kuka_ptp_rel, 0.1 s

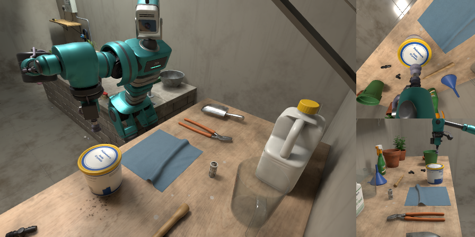R joints 7 101 32 81 -82 103 -156, 378 -469 192, 5 -1 -100, 46 89 2, 40. Torso joints 410. Camera 805 -649 505, -53 65 -54, 75 66 4

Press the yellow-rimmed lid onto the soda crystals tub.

PTP_REL {A1 0.67, A2 -0.18, A3 0.17, A4 0.53, A5 -0.07, A6 0.64, A7 0.47}
